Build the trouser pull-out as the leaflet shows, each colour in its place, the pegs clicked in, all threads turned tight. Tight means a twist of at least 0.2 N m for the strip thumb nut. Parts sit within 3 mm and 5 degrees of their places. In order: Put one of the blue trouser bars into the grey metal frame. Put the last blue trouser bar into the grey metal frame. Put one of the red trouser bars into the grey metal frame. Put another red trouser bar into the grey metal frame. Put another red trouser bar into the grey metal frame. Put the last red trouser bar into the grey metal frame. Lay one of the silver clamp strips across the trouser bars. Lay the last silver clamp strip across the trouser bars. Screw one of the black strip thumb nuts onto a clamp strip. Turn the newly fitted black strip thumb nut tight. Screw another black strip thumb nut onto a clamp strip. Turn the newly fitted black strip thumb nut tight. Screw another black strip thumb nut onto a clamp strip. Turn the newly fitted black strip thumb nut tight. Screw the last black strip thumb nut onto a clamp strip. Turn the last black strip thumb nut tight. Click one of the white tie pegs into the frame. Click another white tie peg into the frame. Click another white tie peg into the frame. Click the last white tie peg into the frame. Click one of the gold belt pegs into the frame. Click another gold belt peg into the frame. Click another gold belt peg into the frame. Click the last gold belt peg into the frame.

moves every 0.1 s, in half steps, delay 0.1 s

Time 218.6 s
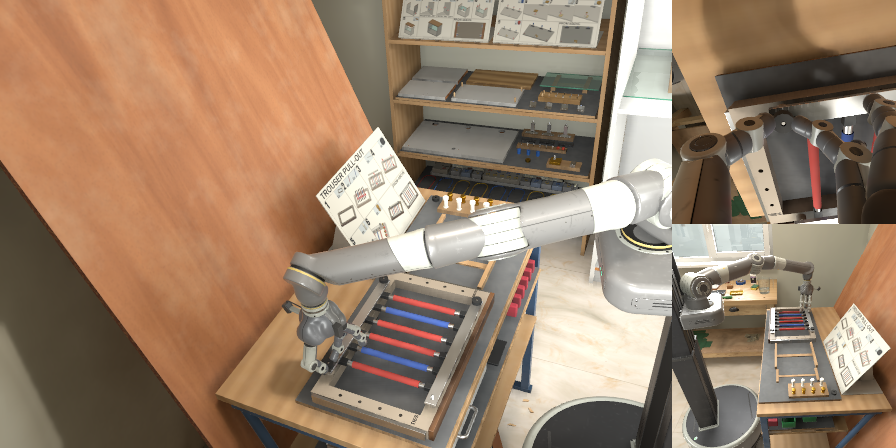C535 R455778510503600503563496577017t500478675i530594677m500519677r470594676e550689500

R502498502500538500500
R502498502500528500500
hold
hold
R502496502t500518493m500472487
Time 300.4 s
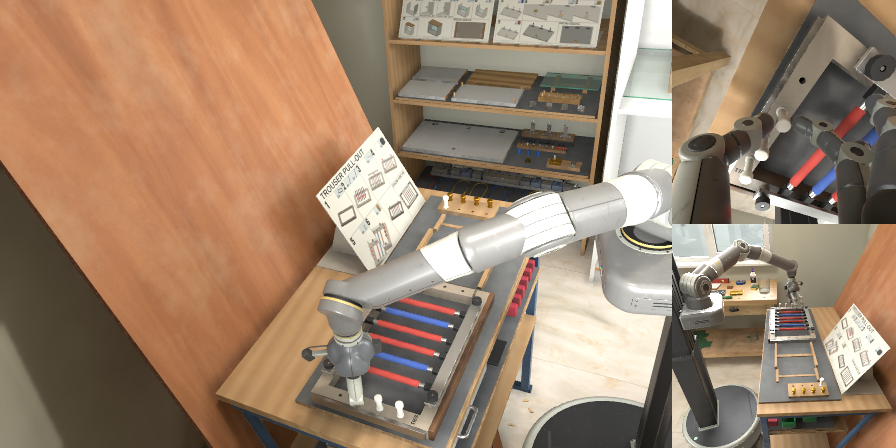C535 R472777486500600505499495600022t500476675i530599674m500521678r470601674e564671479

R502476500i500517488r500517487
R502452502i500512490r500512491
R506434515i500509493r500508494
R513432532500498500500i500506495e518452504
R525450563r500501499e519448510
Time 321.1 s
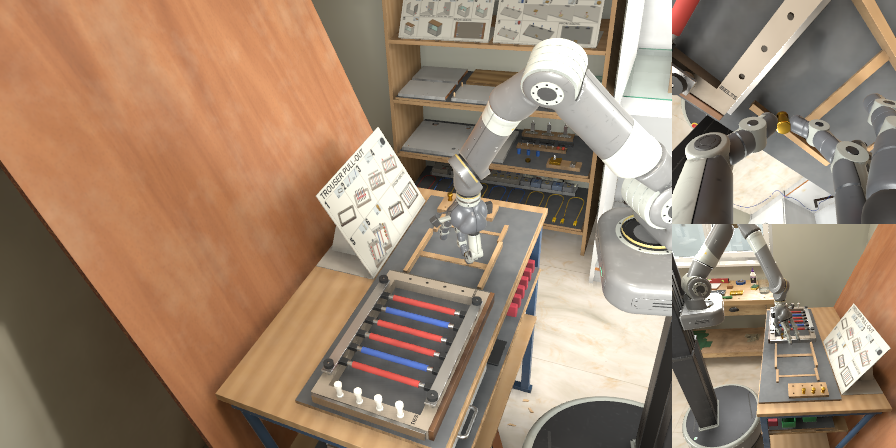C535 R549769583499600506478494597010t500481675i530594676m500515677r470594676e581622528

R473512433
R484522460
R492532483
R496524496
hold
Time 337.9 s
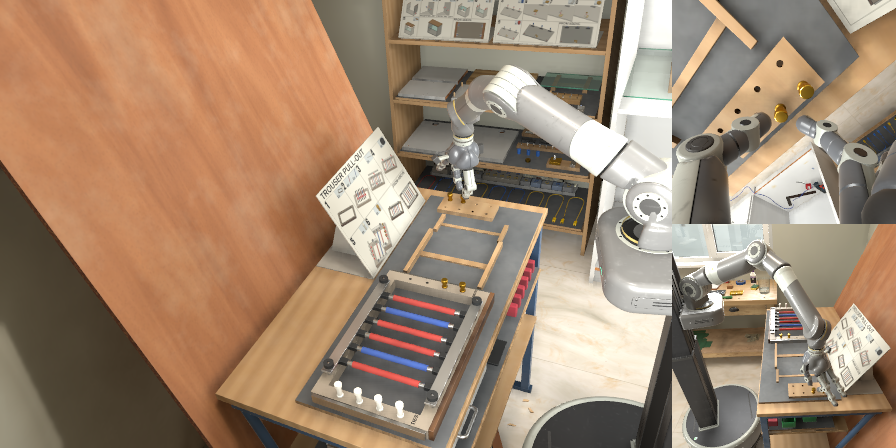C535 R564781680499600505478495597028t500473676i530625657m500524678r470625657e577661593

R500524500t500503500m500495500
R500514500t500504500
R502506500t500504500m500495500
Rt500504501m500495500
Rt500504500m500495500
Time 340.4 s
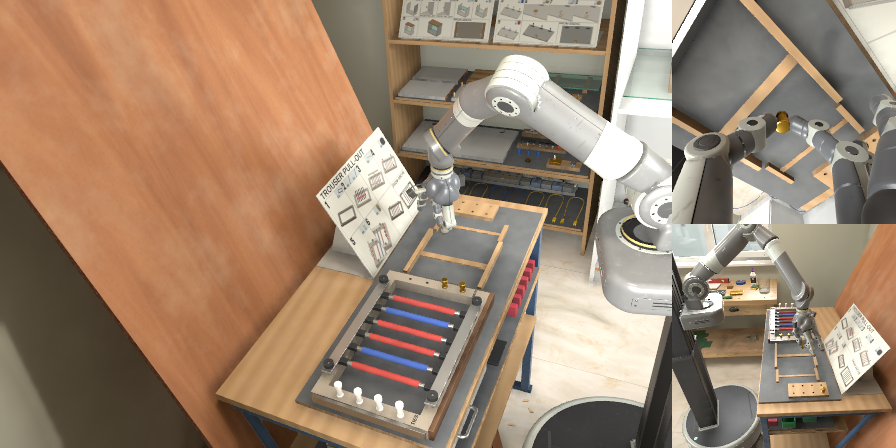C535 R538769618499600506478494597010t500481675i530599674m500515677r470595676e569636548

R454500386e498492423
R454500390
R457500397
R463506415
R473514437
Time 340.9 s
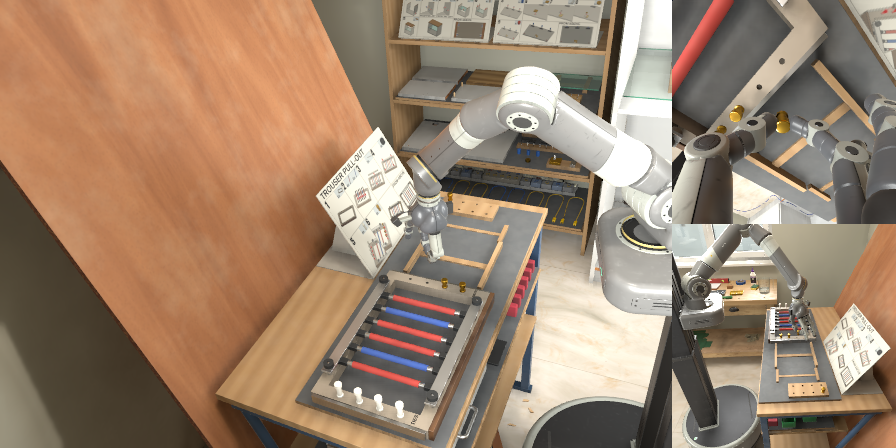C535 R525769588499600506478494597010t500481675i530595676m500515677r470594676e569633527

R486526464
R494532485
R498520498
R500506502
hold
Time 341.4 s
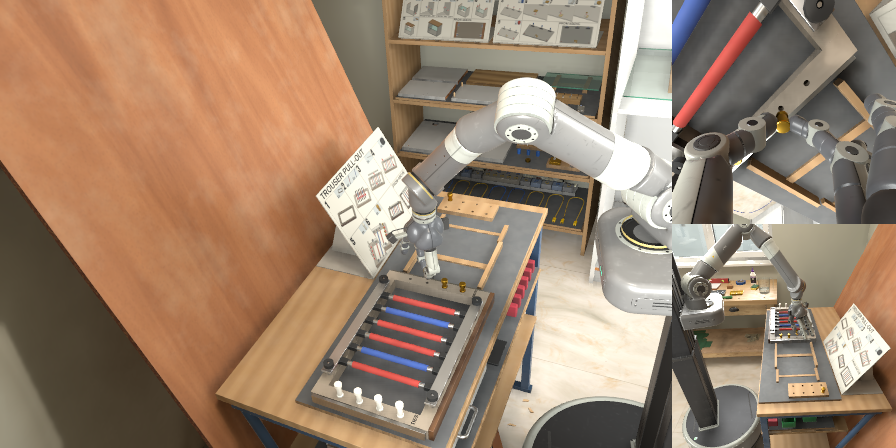C535 R522775581499600506478494597010t500481675i530595676m500515677r470594676e567637522

hold
R500508500
R502518500
R500520500
R500518500
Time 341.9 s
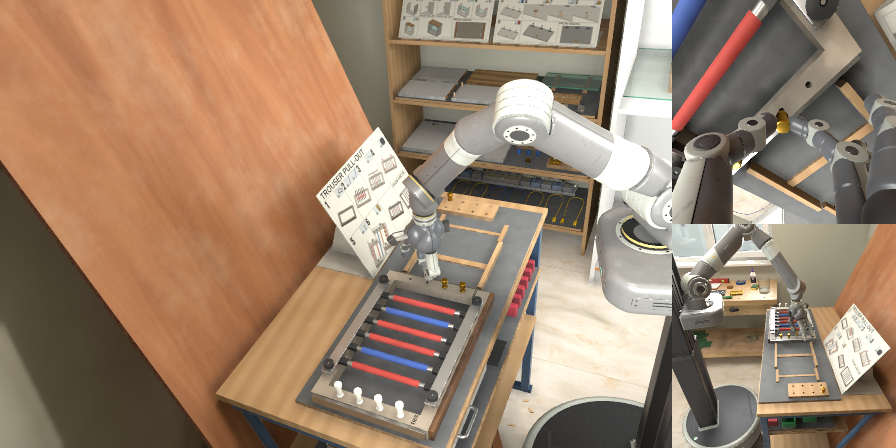C535 R522777581499600505478495597010t500481675i530595676m500515677r470594676e566638523

R502518500
R502518498
R500520496
R500524496
hold
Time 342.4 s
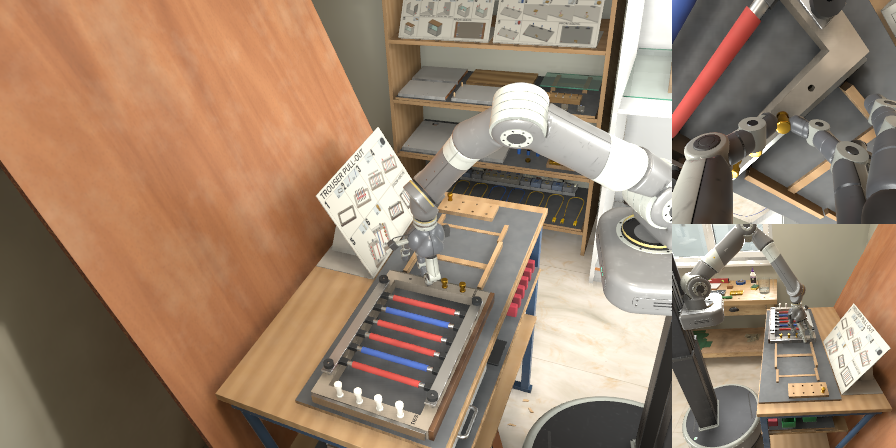C535 R522781581499600506478494597010t500481675i530595676m500515677r470594676e564640524

R502514498
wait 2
R500510498
R500504500
R500500500
R500496502
R500494502
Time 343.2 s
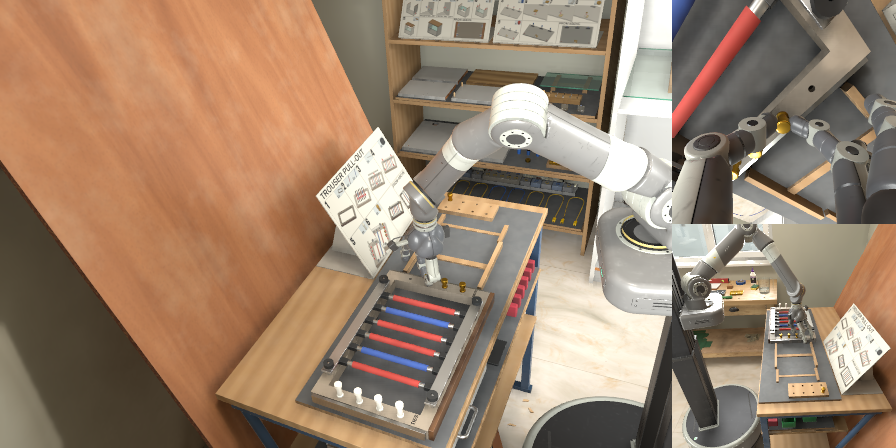C535 R522781581499600506478494597010t500481675i530595676m500515677r470594676e564640524

hold
R500496500
hold
Rt500518492m500471486
R500498500t500506498m500490496
R500500500t500499500m500501500
Rt500498500m500502500
Rt500497500m500503500
Rt500496500m500503500
Rt500494500i500514492m500507500r500514493
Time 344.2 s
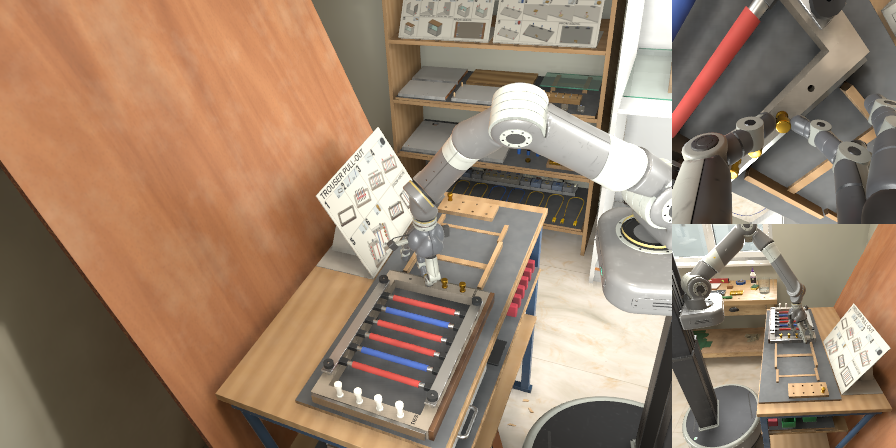C535 R522781581499600505478495597016t500478675i530595676m500518678r470594676e564640524

Rt500496500i500519489r500517491
R500498500i500523485r500520488
R502478500i500516488r500518488
R502452502i500511492
R505436513i500506495r500508493
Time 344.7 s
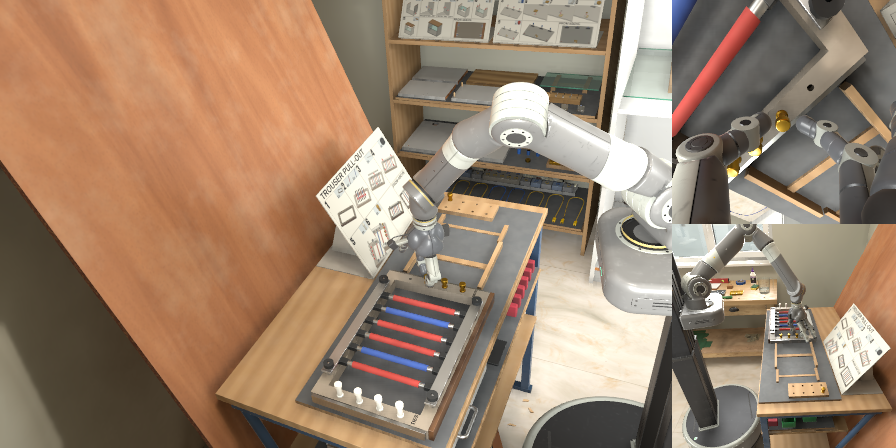C535 R522779581499600506478494597028t500473675i530618662m500524678r470616664e565639523

R511432531r500503497
R519450562i500501499r500504496e515482526
R528472594r500505496e501498548
R536490617e492508570
R537498623
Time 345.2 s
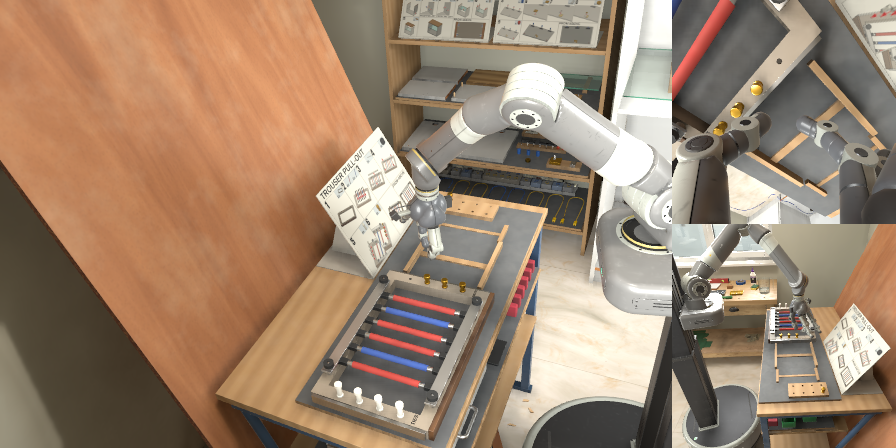C535 R526764594499600506478494597028t500473675i530624657m500524678r470622660e571632528

R539500623r500501499
R539500623
R539500625
R539500623
R539498623
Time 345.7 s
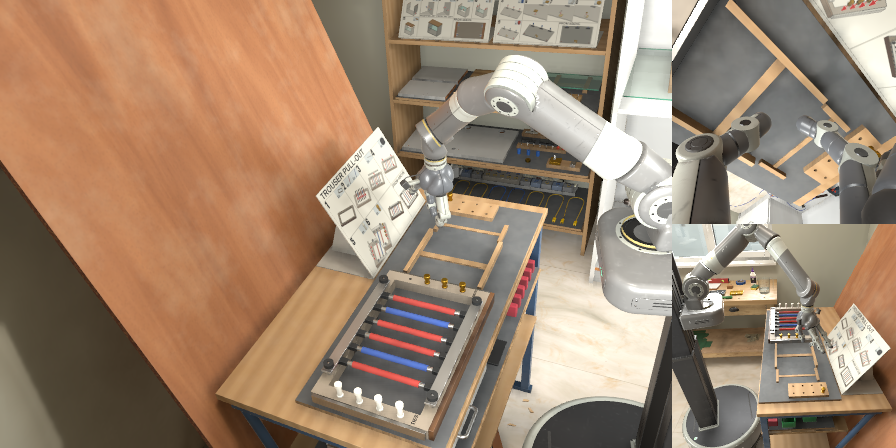C535 R537764629499600505477495597028t500473675i530624657m500524678r470625657e569637552

R537500623e505538583
R537500623e509544583
R537500623e517546584
R537500619e521550583
R536504611
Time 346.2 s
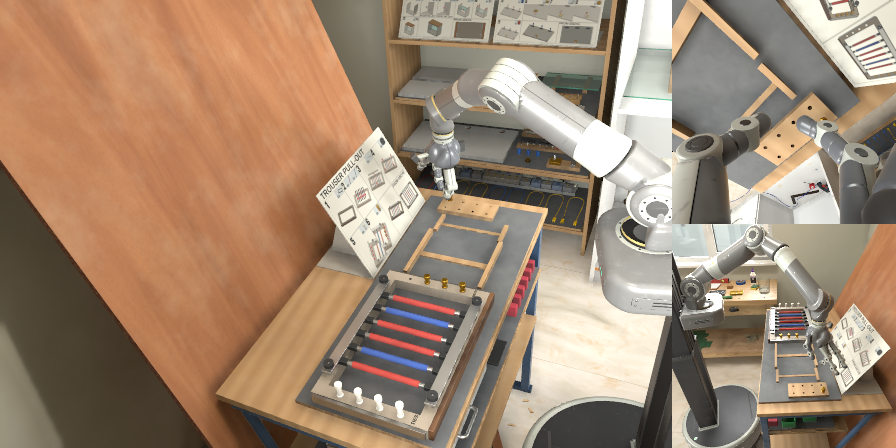C535 R547764663500600505477495597028t500473675i530624657m500525678r470625657e572649576

R529520588
R518538560
R508546533
R503544512
R498526502
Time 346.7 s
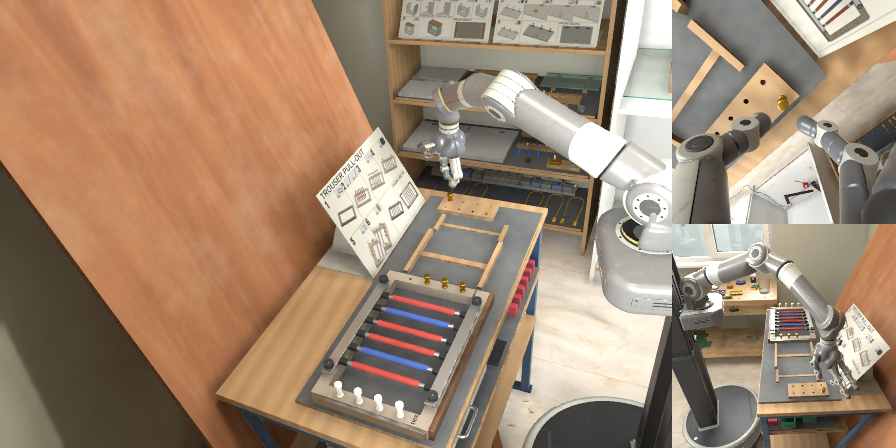C535 R554771685499600504477496597028t500473675i530624657m500525678r470625657e577663593

hold
R500500498
hold
R500502500
R500512500
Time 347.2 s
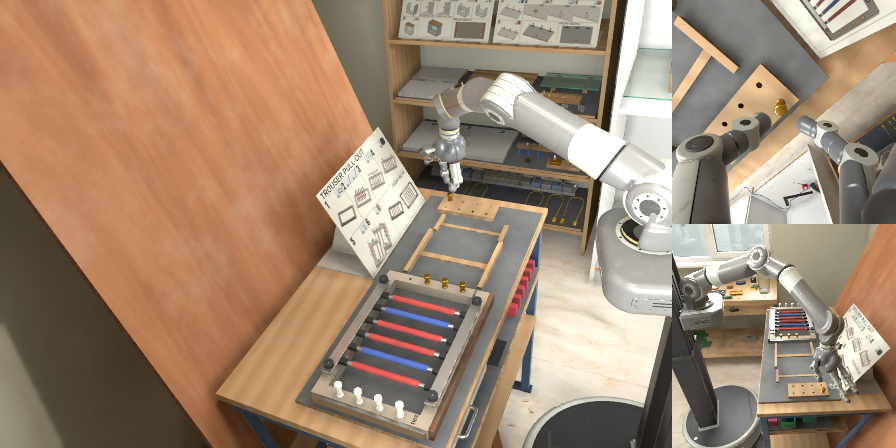C535 R554775685499600505478495597028t500473675i530624657m500525678r470625657e576665594

R500524498
R500530498
R500530500
R500528500
R500526500t500502500m500497500
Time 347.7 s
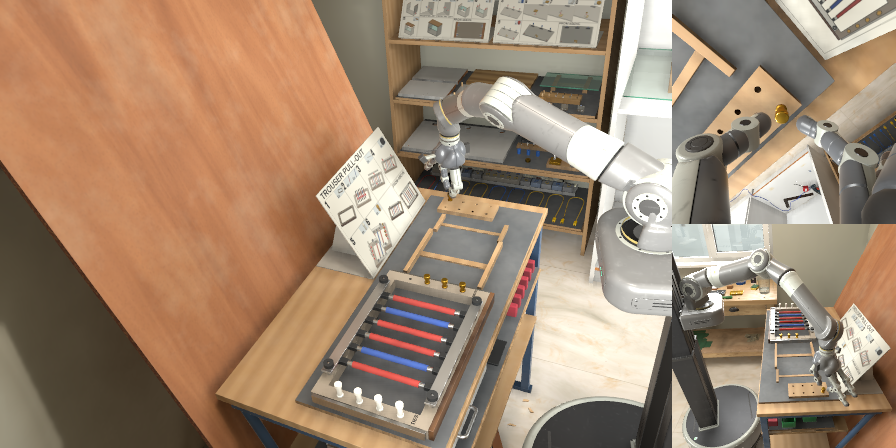C535 R554781685499600505478495597028t500473675i530624657m500525678r470625657e576668595

R500516500t500504500m500496500
R500506500m500496500
Rt500504500m500496500
Rt500504500m500496500
Rm500496500
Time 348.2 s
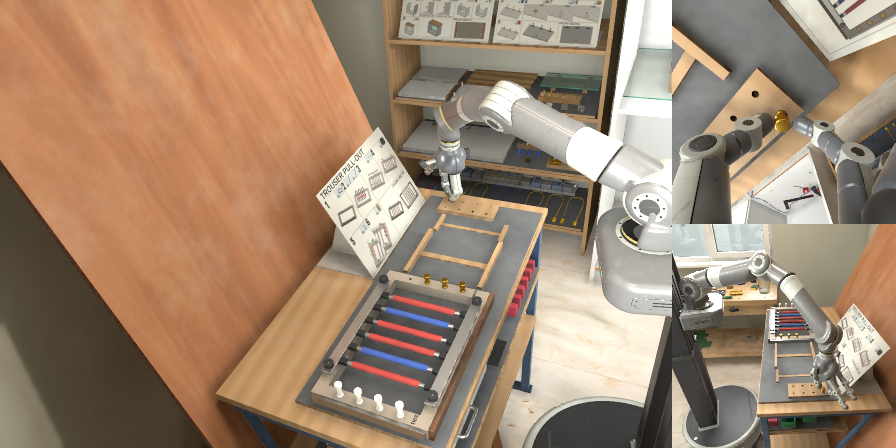C535 R554785685499600505478495597020t500477675i530624657m500520678r470625657e576670596

Rt500504500m500496500
Rt500499500m500495500
Rt500503499m500494498r500499501
R500498500t500513495i500494505m500480491r500496504
R500478500t500523490i500493506m500468483r500493506
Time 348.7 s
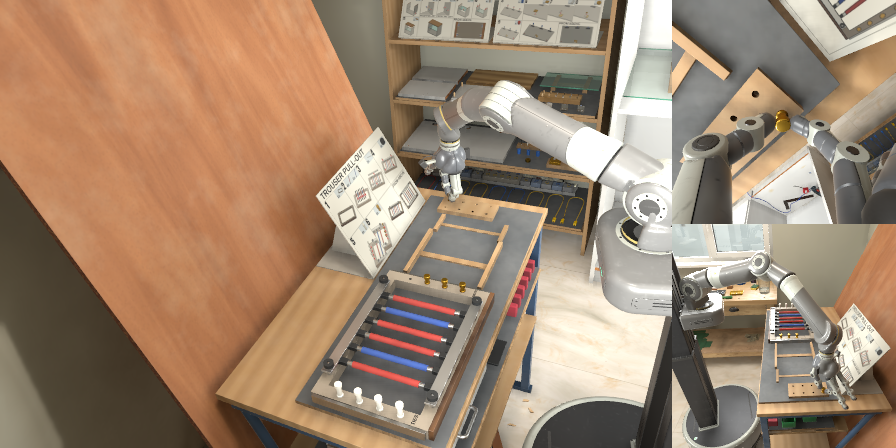C535 R554785685499600505478495597014t500478676i530624657m500516678r470625657e576670596

R498454498t500525488i500492506m500465480r500491507
R494438485t500525488i500492506m500464480r500491507
R487434468i500492506r500494505
R472450439i500492505r500497502e478448445
R462474409i500492505e468450428
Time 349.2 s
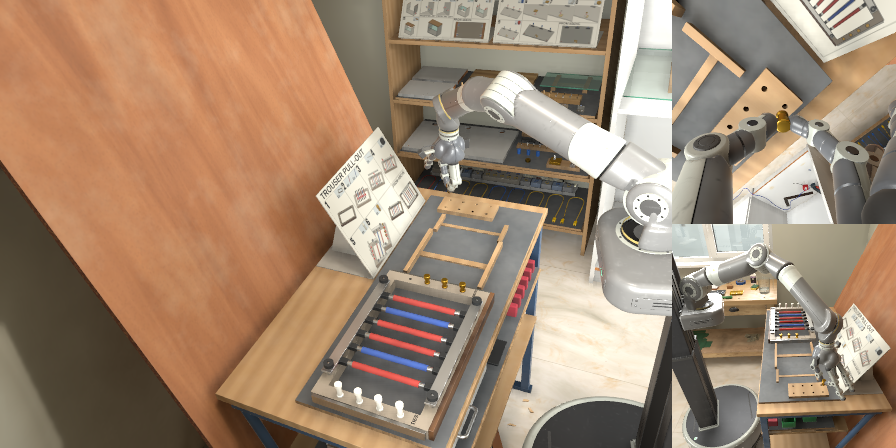C535 R553772682499600506478494597010t500481675i530613666m500515677r470610669e576661591

R451490392i500492505r500498501e468454420
R450496388i500492505r500497502e473460419
R450500386i500492505r500496502e475466419
R450500384i500492504r500496502e479468419
R450500386e482472422
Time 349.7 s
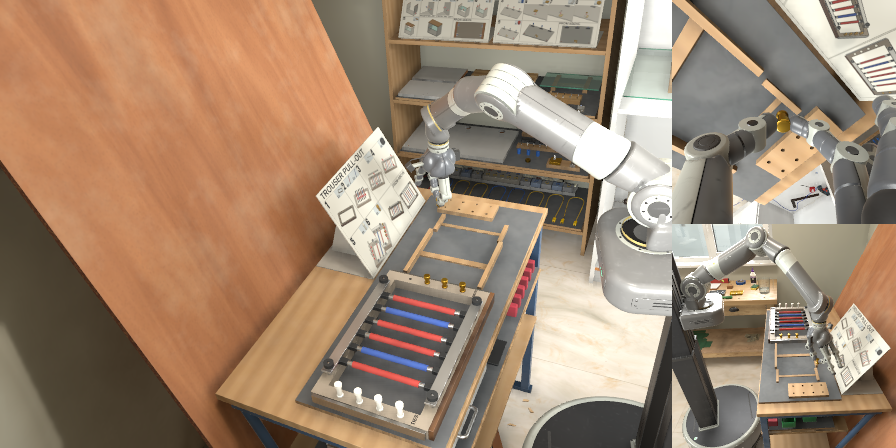C535 R540769653498600506478494597010t500481675i530601673m500515677r470606671e568648569

R450500386r500496502e486478422
R450500386e488482422
R448500386i500498501r500496502e490484422
R450500386e492488423
R450500386r500497501
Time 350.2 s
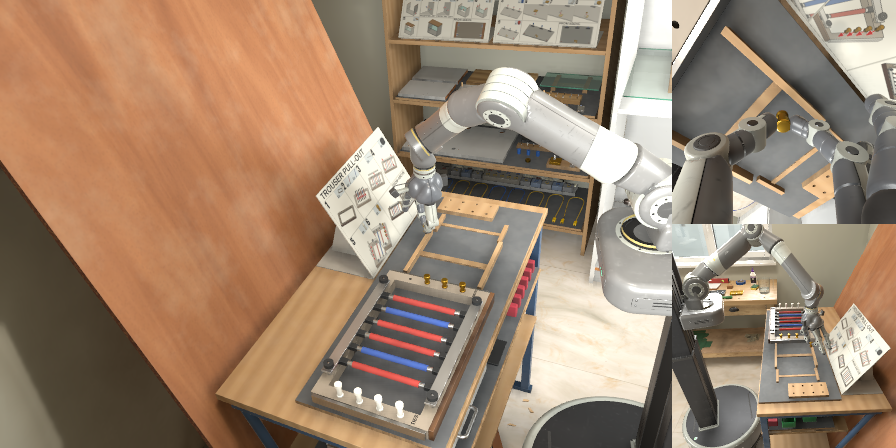C535 R526769621499600506478494597010t500481675i530596676m500515677r470601674e564642546

R452500390
R455500397r500497501
R463506415r500497501
R471512434
R482524462
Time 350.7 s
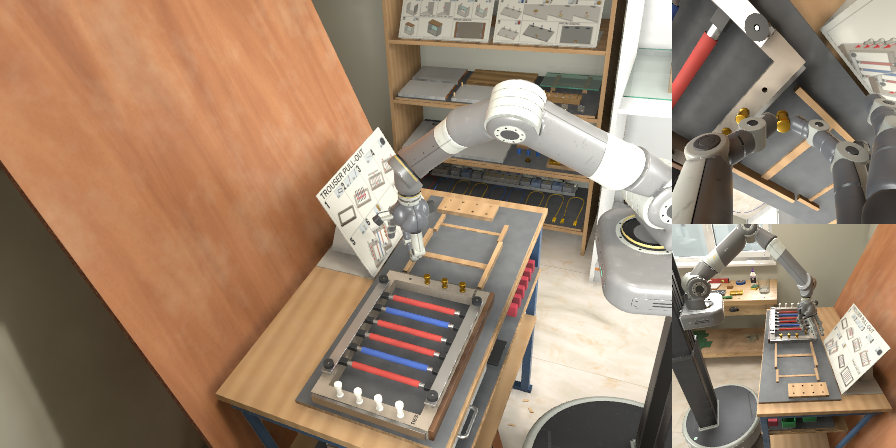C535 R514769592499600506478494597010t500481675i530594677m500515677r470596676e564640527

R492532485
R498524498
hold
hold
hold
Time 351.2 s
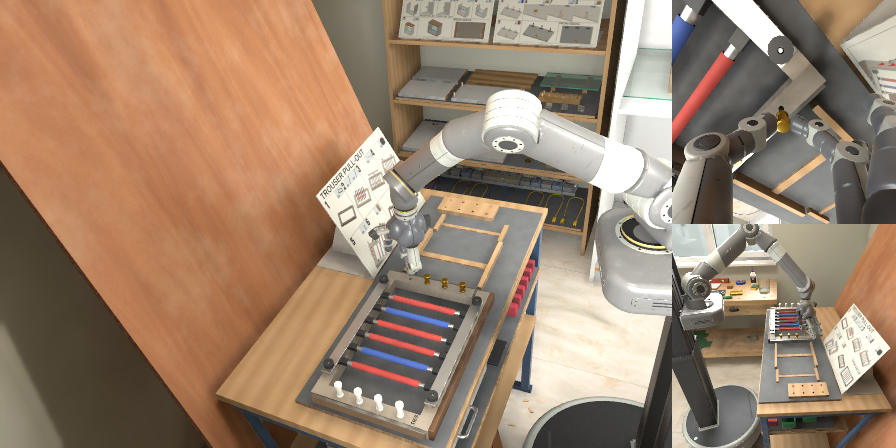C535 R511775587499600505478495597010t500481675i530594677m500515677r470595676e562643525

R500508500
R500518500
R500520500
R500518500
R502516500
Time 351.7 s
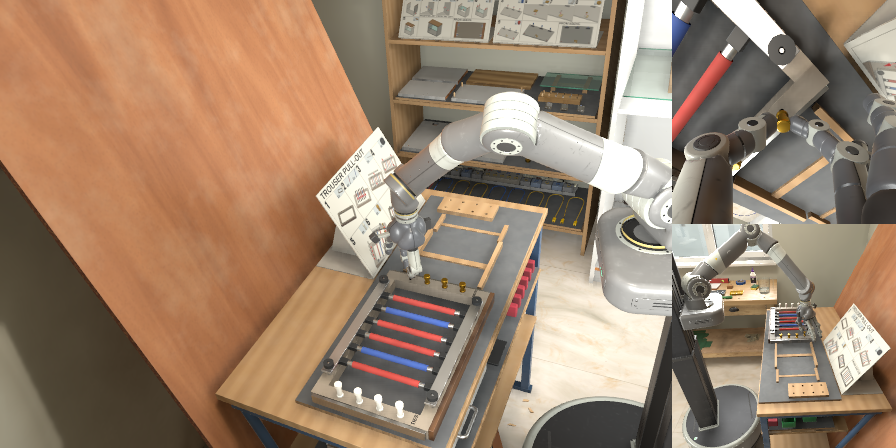C535 R511778587499600505478495597010t500481675i530594677m500515677r470595676e561645526

R502516498
R500520496
R500524496
R502522496
hold
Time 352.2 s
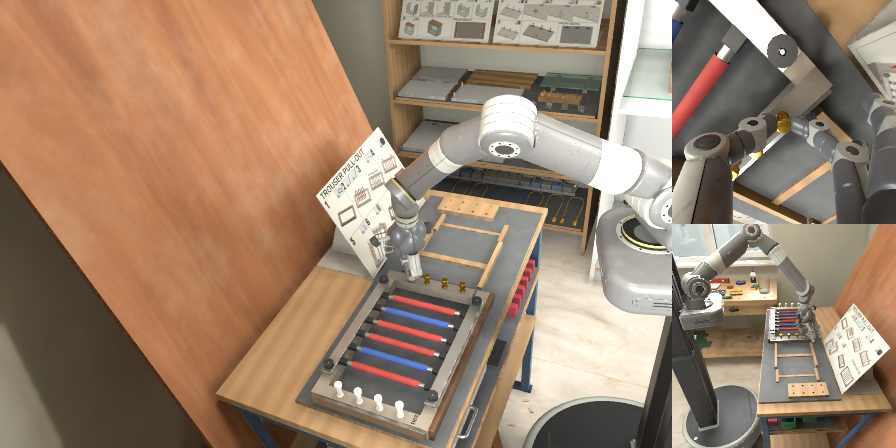C535 R511781587499600506478494597010t500482674i530594677m500515677r470595676e559647527

hold
hold
R500508498
R500504500
R500500500
R500496500
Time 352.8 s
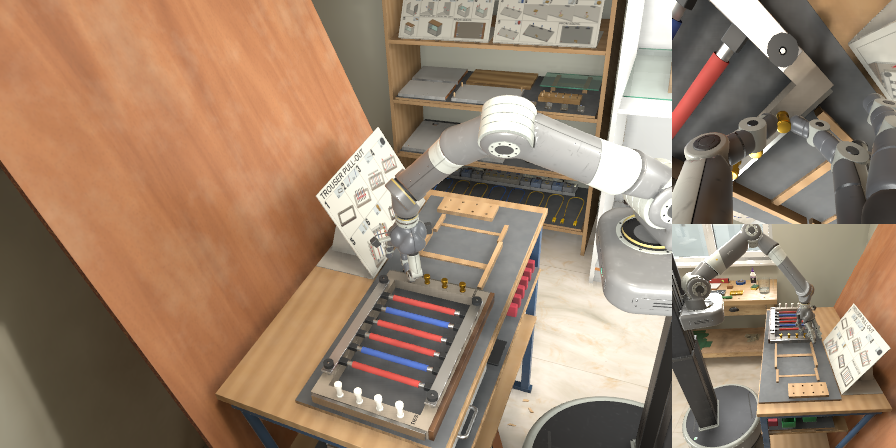C535 R511781587499600506478494597010t500482674i530594677m500515677r470595676e560646527

R500496500
R500496500
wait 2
R500498500t500512495m500480491
R500500500t500501500m500499500
Rt500499500m500501500
Rt500498500m500502500
Rt500497500m500503500
Rt500494500i500509496m500506500r500509496
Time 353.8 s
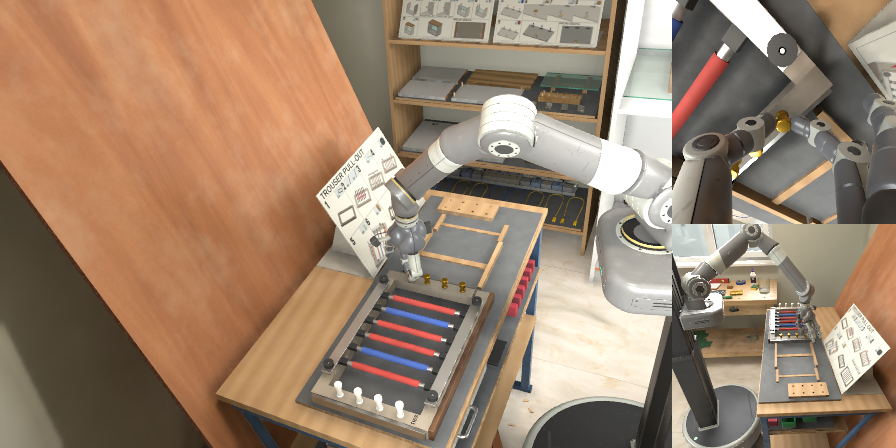C535 R511781587499600505478494597016t500479675i530594677m500518678r470595676e560646527

Rt500493500i500517491m500507500r500516491
R500494500t500496500i500523486m500505500r500517490
R500472500i500519487r500516489e507488489
R502448498t500495500m500506500r500513491
R511430493t500487500i500507494m500514500r500510493
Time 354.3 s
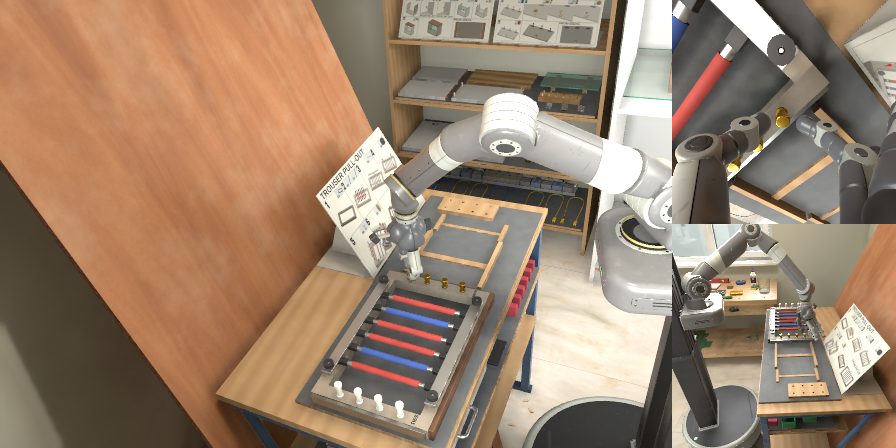C535 R511777587499600505478494597028t500473675i530619662m500525678r470615664e561645526

R523422488t500485500i500504496m500515500r500507494
R536422482i500503497r500504497
R545430477t500494500i500504496
R538448480i500503497
R528466487
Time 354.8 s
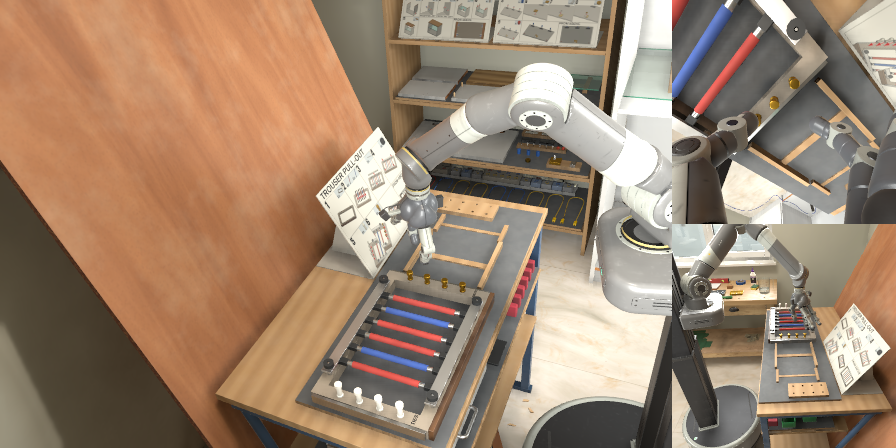C535 R520757582498600506478494597058t500458675i530621661m500540678r470625657e573630520

R513484493
Ri500503497
hold
R500500500i500503497
Ri500503497
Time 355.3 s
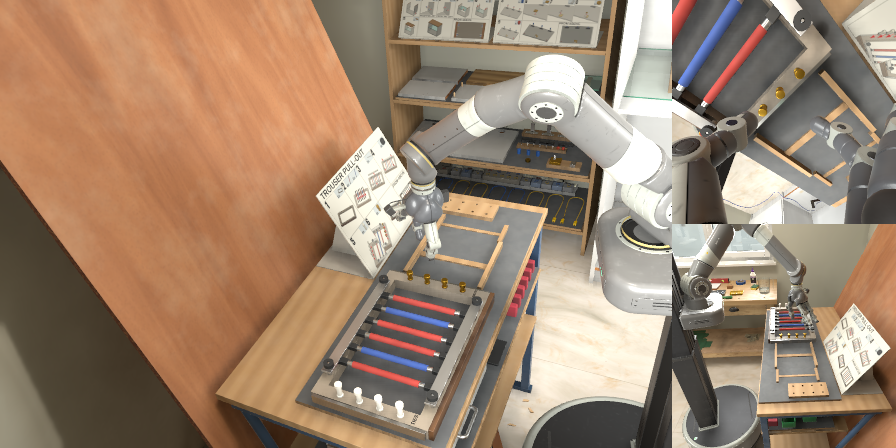C535 R522753581499600505478495597059t500458675i530618663m500540678r470625657e577626519

Ri500503497
Ri500503497
Ri500504496
hold
Ri500506495
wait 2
Ri500505496
Ri500505496
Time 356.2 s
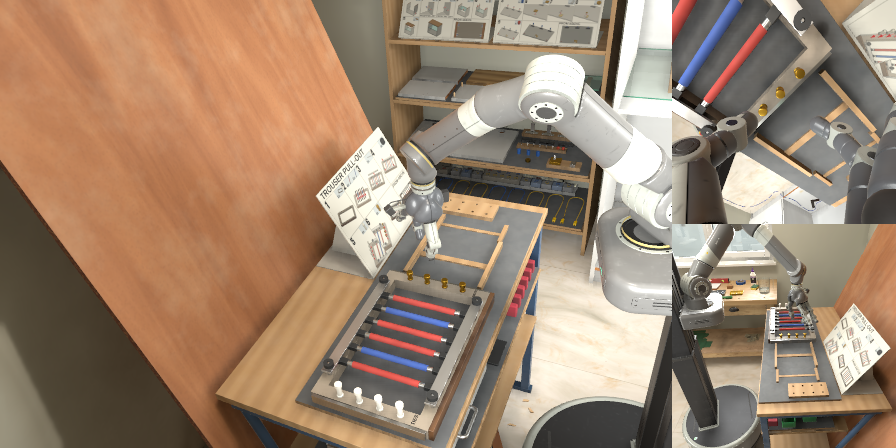C535 R522753581499600505478495597059t500458675i530618663m500540678r470625657e577626519

Ri500505496
Ri500504496
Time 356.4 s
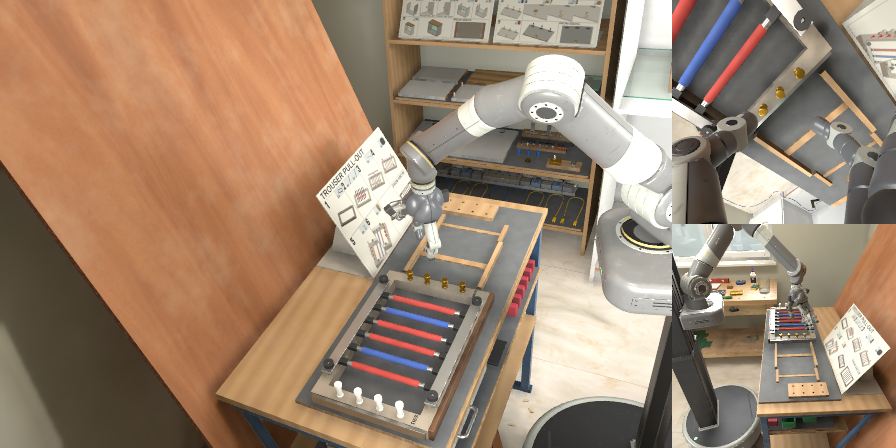C535 R522753581499600505478495597059t500458675i530621660m500540678r470625657e577626519

Ri500503497
done
